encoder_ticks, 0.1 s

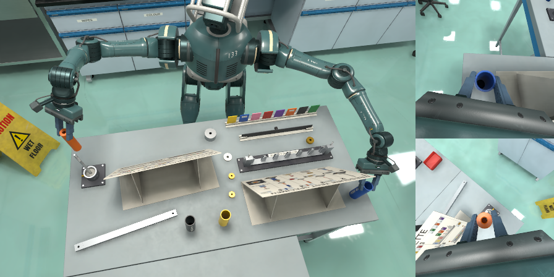R joints 126 66 -98 77 -99 93 31, 526 -513 340, 45 -21 -87, -41 -91 0, 29. L joints 100 68 -114 50 -60 46 -28, 583 631 108, 62 0 -78, 0 -100 0, 39. Torso joints 282. Base. Camera 974 -37 1170, -48 1 -88, -3 100 3
3477,2800,938,2920,927,3101,2406,29,3182,2824,755,2614,1364,2568,1727,39,282,0,0,2048

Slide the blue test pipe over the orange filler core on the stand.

3454,2764,938,2848,925,3073,2374,0,3182,2825,755,2614,1364,2568,1727,29,282,0,0,2048
